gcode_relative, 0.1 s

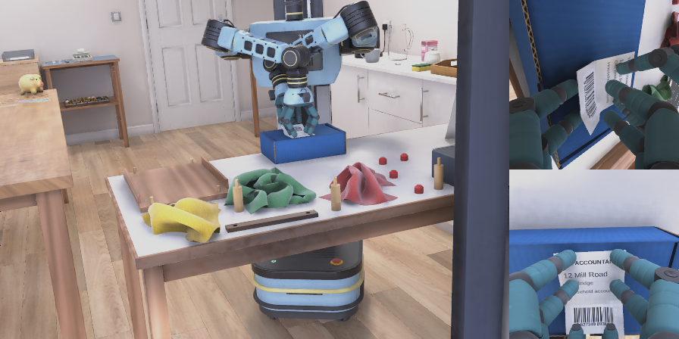R 483 50 85, 1 0 -100, 42 -91 0, 32, tips 18 -25 131, 19 23 131, -19 25 131, -19 -25 131. L 410 17 95, 59 27 -76, 69 32 65, 24, tips 19 18 131, 19 -22 131, -19 -19 131, -19 18 131. Base. Camera 2238 263 491, -94 -19 -28, -18 98 -7

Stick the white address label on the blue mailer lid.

T1 G91 G1 X0.0 Y0.0 Z0.0 A0.0 B0.0 C0.0 S37.3
T1 M100 (index) 0.0 1.0 1.0
T2 G91 G1 X1.6 Y1.2 Z0.3 A0.0 B0.0 C0.0 S64.1
T2 M100 (middle) 0.0 -1.9 0.2
